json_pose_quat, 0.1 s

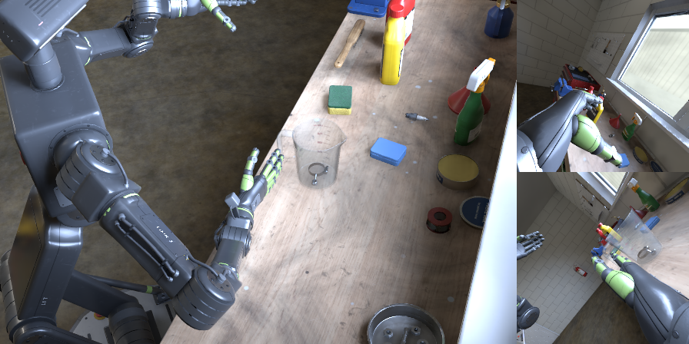R 374 -73 93, -9 100 0, 100 9 1, 49, tips 69 87 87, 34 146 93, 6 157 97, -23 148 93, -49 124 82. L 492 126 381, 65 -66 -37, -75 -63 -20, 96, tips 15 12 123, 21 -106 124, 4 -106 125, -13 -107 122, -28 -104 102. Camera 54 -1158 1202, 23 67 -71, 92 -38 -6
{"right": {"position": [0.374, -0.073, 0.093], "rotation": [0.519, -0.473, -0.525, -0.481], "gripper": 0.049, "thumb": [0.069, 0.087, 0.087], "index": [0.034, 0.146, 0.093], "middle": [0.006, 0.157, 0.097], "ring": [-0.023, 0.148, 0.093], "little": [-0.049, 0.124, 0.082]}, "left": {"position": [0.492, 0.126, 0.381], "rotation": [0.159, 0.724, -0.399, 0.540], "gripper": 0.096, "thumb": [0.015, 0.012, 0.123], "index": [0.021, -0.106, 0.124], "middle": [0.004, -0.106, 0.125], "ring": [-0.013, -0.107, 0.122], "little": [-0.028, -0.104, 0.102]}}

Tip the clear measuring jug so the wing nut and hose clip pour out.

{"right": {"position": [0.393, -0.055, 0.089], "rotation": [0.519, -0.475, -0.524, -0.480], "little": [-0.050, 0.124, 0.082]}, "left": {"position": [0.493, 0.126, 0.381], "rotation": [0.159, 0.723, -0.399, 0.540]}}
